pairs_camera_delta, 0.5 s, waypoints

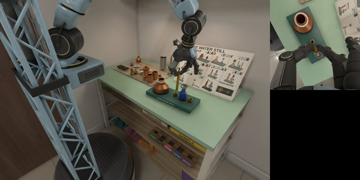R 251 -101 790, 3 63 78, 95 -26 18, 9, tips 0 -19 176, 30 96 176, 0 14 178, -30 94 177. Base. Camera 1285, -5 -85 -52

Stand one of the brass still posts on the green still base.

position x=-1 y=+4 z=+1 rotation rx=-0.2 ry=+0.1 rz=+0.1 grip=-9 thumb thumb_x=+0 thumb_y=+5 thumb_z=-2 index index_x=+0 index_y=+0 index_z=+0 middle middle_x=+0 middle_y=-9 middle_z=-3 ring ring_x=+0 ring_y=+0 ring_z=+0 | base forward=+0 left=+0 turn_left=+0.0
